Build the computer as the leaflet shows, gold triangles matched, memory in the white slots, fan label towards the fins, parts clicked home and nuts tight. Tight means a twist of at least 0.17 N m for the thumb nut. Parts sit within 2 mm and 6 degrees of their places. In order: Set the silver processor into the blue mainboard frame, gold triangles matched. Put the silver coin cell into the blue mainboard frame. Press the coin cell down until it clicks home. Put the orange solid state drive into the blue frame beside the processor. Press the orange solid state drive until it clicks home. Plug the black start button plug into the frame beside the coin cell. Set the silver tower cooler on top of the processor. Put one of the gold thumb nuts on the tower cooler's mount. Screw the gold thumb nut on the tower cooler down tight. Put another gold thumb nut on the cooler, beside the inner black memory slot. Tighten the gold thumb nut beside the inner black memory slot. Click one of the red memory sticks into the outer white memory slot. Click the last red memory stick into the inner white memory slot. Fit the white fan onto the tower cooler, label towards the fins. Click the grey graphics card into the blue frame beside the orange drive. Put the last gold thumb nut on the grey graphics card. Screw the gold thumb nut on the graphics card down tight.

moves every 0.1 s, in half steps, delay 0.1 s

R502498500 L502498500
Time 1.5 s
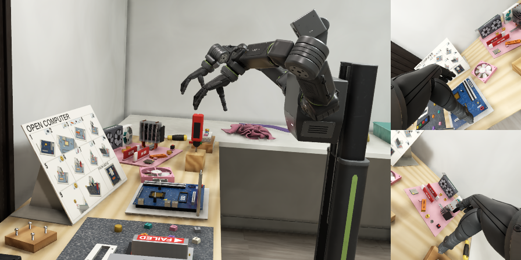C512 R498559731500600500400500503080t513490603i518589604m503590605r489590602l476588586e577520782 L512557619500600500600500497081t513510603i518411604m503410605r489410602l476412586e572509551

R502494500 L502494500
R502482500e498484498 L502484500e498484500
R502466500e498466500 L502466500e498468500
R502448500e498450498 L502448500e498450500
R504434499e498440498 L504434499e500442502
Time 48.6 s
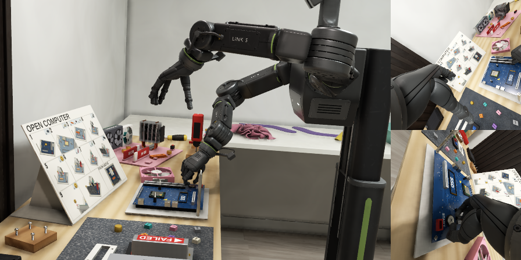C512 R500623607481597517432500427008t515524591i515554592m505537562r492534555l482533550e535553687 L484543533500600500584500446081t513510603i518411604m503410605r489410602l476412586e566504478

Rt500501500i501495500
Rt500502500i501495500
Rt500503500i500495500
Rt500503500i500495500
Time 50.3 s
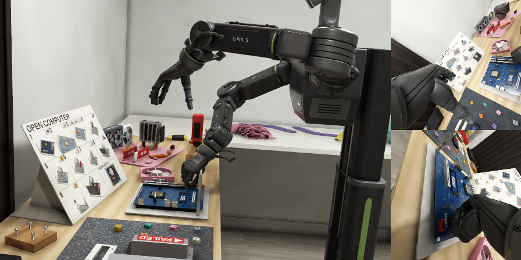C512 R499625607481597516432499427000t514534589i516542590m505537559r492534553l482533548e535554686 L485543533500600500584500446081t513510603i518411604m503410605r489410602l476412586e565504478

Rm500500497r500500498l500500498
Rr500500498l500500498
Rm500500498r500500498
Rm500500498r500500498l500500498
Rm500500498r500501498l500501498
Rm500501498
hold
Rr500501499
R505506503t501503499i500498499m500500501r500500501l500500501
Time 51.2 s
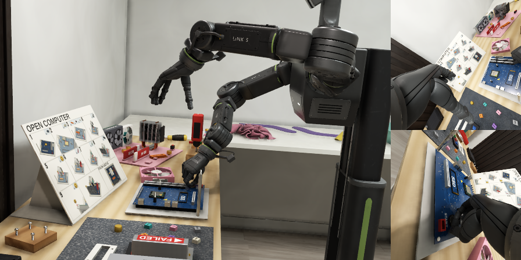C512 R499625607481597516432499427000t514534589i516542589m506538553r492534548l482534543e535554687 L485543533500600500584500446081t513510603i518411604m503410605r489410602l476412586e565504478

R504494501t501497501i499505502m500500502r500499502l500499503
R504478501t500491502i498511502m500499505r500499504l500499505
R502462502t500490502i498512502m500499508
R502450502t500493501i499510501r500500503
R502446502i499504500m500500505
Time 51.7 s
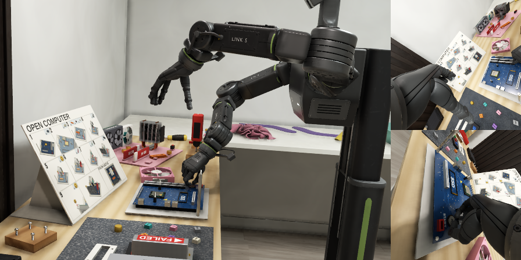C512 R500623607481597517432500427004t514527590i515551591m506537558r492534551l482533547e535553687 L484543533500600500584500446081t513510603i518411604m503410605r489410602l476412586e566504478

R502460502i500501500r500500502l500500501
Rr500500502l500500501
R502490502l500500501
Rr500500502
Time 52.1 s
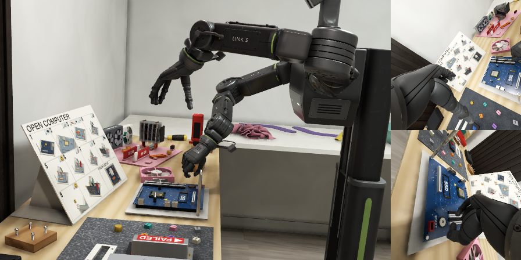C512 R500616607481597517432500427009t515524591i515555591m506537563r492533554l482533549e534550688 L485543533500600500584500446081t513510603i518411604m503410605r489410602l476412586e566504478

Rl501500501
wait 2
Rt500498502i500502503m500500501
Rt500491509i500511511m499502515
Rt500478514i501524514m498514533
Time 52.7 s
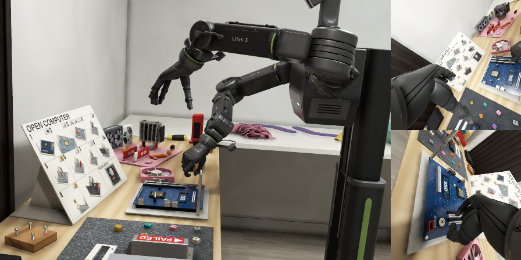C512 R500616607481597517432500427010t514524591i515556592m506537563r492533556l482533550e534550689 L484543533500600500584500446081t513510603i518411604m503410605r489410602l476412586e566504478

Rt499471511i503529509m499541540
Rt499474504i504519502m501550527
Rt498485499i505511499m502537510
Rm501520500
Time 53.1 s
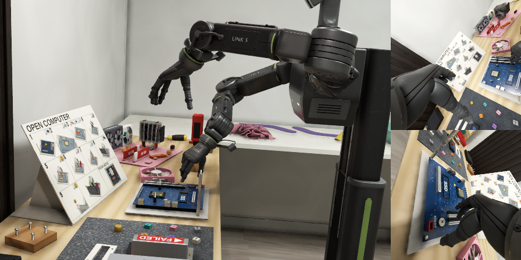C512 R500616607481597517432500427069t514495605i517585605m504570605r492533556l482533550e534550689 L484543533500600500584500446081t513510603i518411604m503410605r489410602l476412586e566504478

hold
R500496502m500504500
R499476506
R496448515e492464515
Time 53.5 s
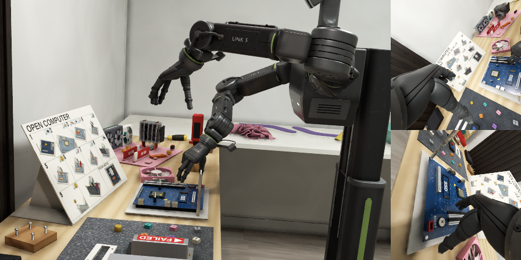C512 R500616607481597517432500427080t513490603i520589604m505589605r492533556l482533550e534550689 L484543533500600500584500446081t513510603i518411604m503410605r489410602l476412586e566504478

R489414534500502500500e495440537
R482388557500504498500e505420558
R476374581500506498500e517406572
R470372596500506498500
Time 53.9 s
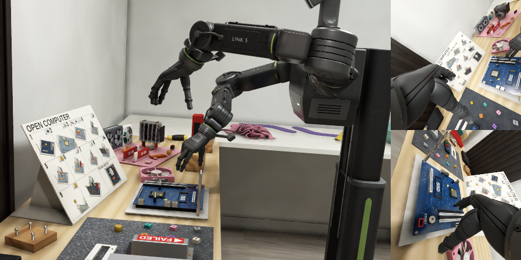C512 R498605611481597517431500427080t513490603i520589604m505590605r492533556l482533550e534542693 L484543533500600500584500446081t513510603i518411604m503410605r489410602l476412586e566504478

R464376609498506498500
R461382615498506498500
R458390624498506498500
R457398628500506500500
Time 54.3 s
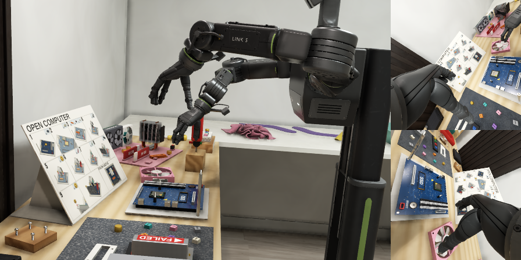C512 R492586627483597517429500429080t513490603i520589604m505590605r492533556l482533550e540528707 L484543533500600500584500446081t513510603i518411604m503410605r489410602l476412586e566504478

R453406634500506500500
R452414639500508500500
R451426643500508498500e565464545 Le498498500
R449436647500508498500
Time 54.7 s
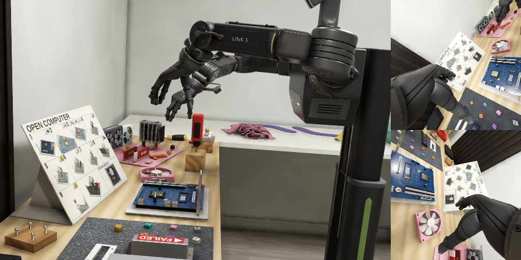C512 R485571647484597517427500432080t513490603i520589604m505590605r492533556l482533550e552520717 L485543533500600500584500446081t513510603i518411604m503410605r489410602l476412586e566504478

R448454651498508498500
R447470656498508500500
R447498656498508500500
R448524653500508500500
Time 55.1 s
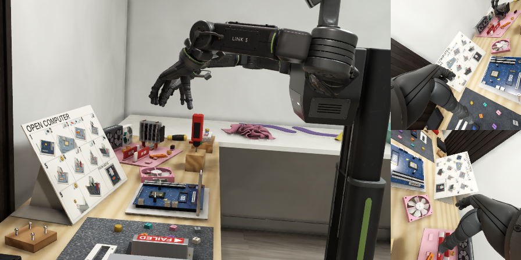C512 R477562671486598516424500435080t513490603i520589604m505590605r492533556l482533550e560517723 L485543533500600500584500446081t513510603i518411604m503410605r489410602l476412586e566504478

R452558641500508500500
R457586628
R465616604500506500500e478534489
R472636585
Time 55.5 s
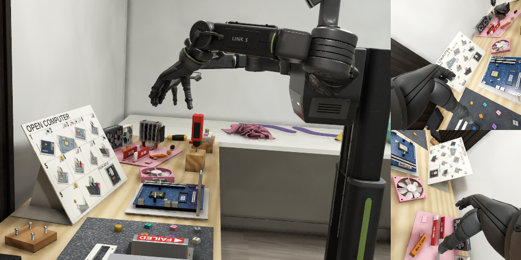C512 R468569693487598516422500438080t513490603i520589604m505590605r492533556l482533550e562520724 L485543533500600500584500446081t513510603i518411604m503410605r489410602l476412586e566504478

R479652562502504500500
R486658545502504500500
R492652527
R498640516
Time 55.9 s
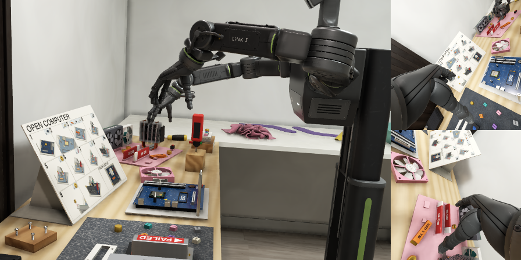C512 R464591705488598516420500440080t513490603i520589604m505590605r492533556l482533550e558527721 L484543533500600500584500446081t513510603i518411604m503410605r489410602l476412586e566505478

R501614506
R502590502
R502556500
hold
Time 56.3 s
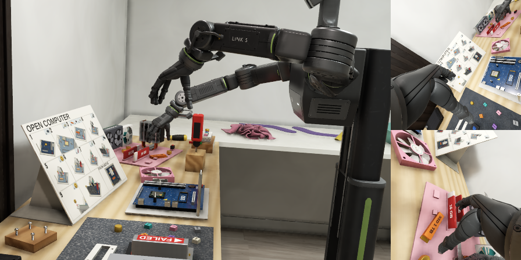C512 R463610708488598516420500440080t513490603i520589604m505590605r492533556l482533550e554537716 L484543533500600500584500446081t513510603i518411604m503410605r489410602l476412586e566505478

R502512498
hold
hold
hold
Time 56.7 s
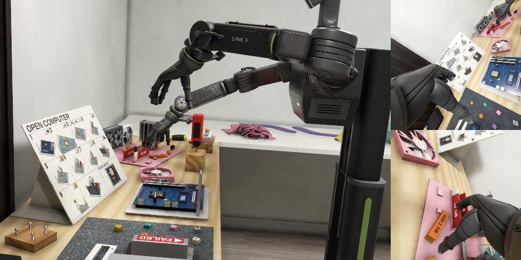C512 R463614708488598516420500440080t513490603i520589604m505590605r492533556l482533550e553540715 L485543533500600500584500446081t513510603i518411604m503410605r489410602l476412586e566505478

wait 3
R504496497
hold
hold
R502498498
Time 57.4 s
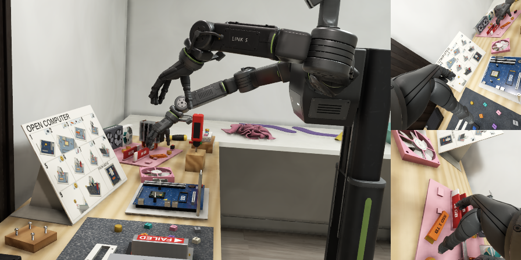C512 R463614707488598516420500440080t513490603i520589604m505590605r492533556l482533550e553539715 L484543533500600500584500446081t513510603i518411604m503410605r489410602l476412586e566505478

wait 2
R502510500500500502500
R502522500
R502538500e487520484
R502548500
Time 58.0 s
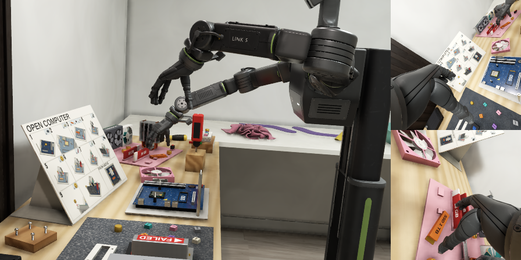C512 R463615707488598516420500440080t513490603i520589604m505590605r492533556l482533550e553540715 L485543533500600500584500446081t513510603i518411604m503410605r489410602l476412586e566505478

R502546500
R502540500
R502530500
R502520500
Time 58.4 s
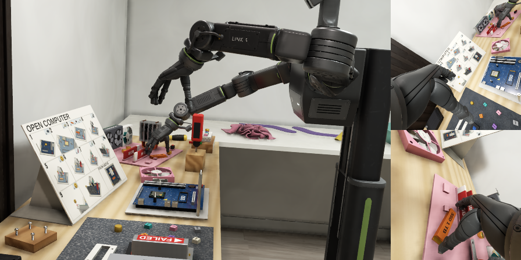C512 R463623707487598516420500440080t513490603i520589604m505590605r492533556l482533550e551544712 L484543533500600500584500446081t513510603i518411604m503410605r489410602l476412586e566505478

hold
hold
hold
hold
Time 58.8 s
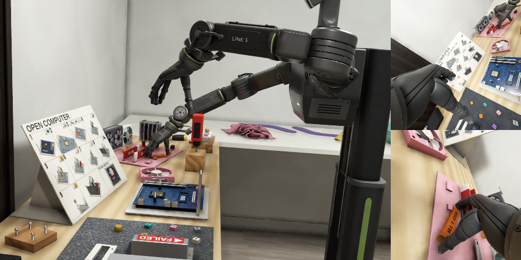C512 R463625707487598516420500440080t513490603i520589604m505590605r492533556l482533550e551546711 L484543533500600500584500446081t513510603i518411604m503410605r489410602l476412586e566505478

Rt500502501i500493501m500497500
Rt500504501i500491501m500495500
Rt500504501i500492501
Rt500505501i500494500m500495500
Ri500494500m500495500
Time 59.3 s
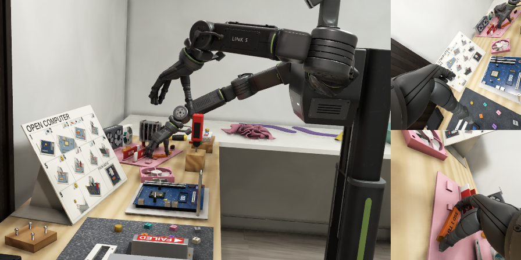C512 R463625707487598516420500440077t513493604i520581605m505585605r492533556l482533550e551546711 L484543533500600500584500446081t513510603i518411604m503410605r489410602l476412586e566505478

Ri500499500m500495500
Rt500498500m500495500
Rm500495500
Rm500495500
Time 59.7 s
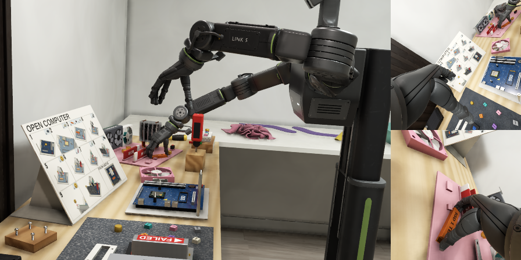C512 R463625707487598516420500440074t512493604i520579605m505579605r492533556l482533550e551546711 L484543533500600500584500446081t513510603i518411604m503410605r489410602l476412586e566505478

Rm500495500
Rt501521503i499489500m500491499r500500499l500500499
Rt502544500i498478499m500482497r500500497l500500498
Rt503561491i498470496m499473493
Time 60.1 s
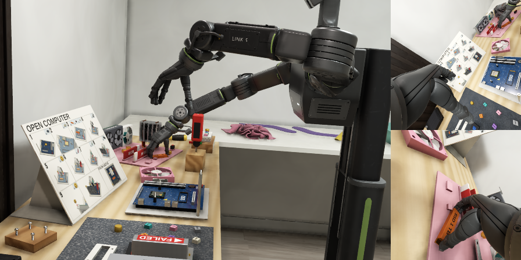C512 R463625707487598516420500440069t512494605i520576605m505576605r492533555l482533549e551546711 L484543533500600500584500446081t513510603i518411604m503410605r489410602l476412586e566505478

Rl500500498
Rt504559488i498469495m499470491r500500498l500500498
Rr500500498
Rr500500498l500500498
hold
Rr500500498l500501498
R502498500
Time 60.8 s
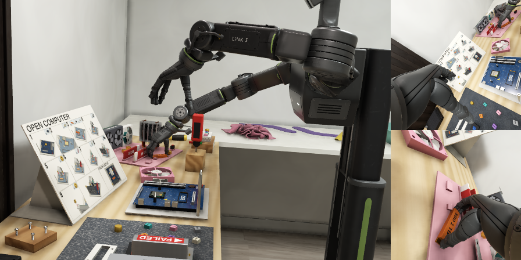C512 R463625707487598517420500440066t512496605i519575605m504575605r492533550l482534545e551546711 L485543533500600500584500446081t513510603i518411604m503410605r489410602l476412586e566505478

R502492500
R502486500r500501498l500501498
R502476500
R502466500
R504446497
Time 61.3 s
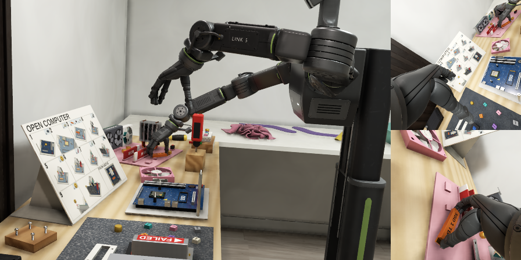C512 R463623707487598517420500440066t512496605i519575605m504575605r492534548l482535543e551545711 L484543533500600500584500446081t513510603i518411604m503410605r489410602l476412586e566505478

R504424497r499501499
R505390491500498500500
R508364485e526422539
R512348470500494500500e528420536
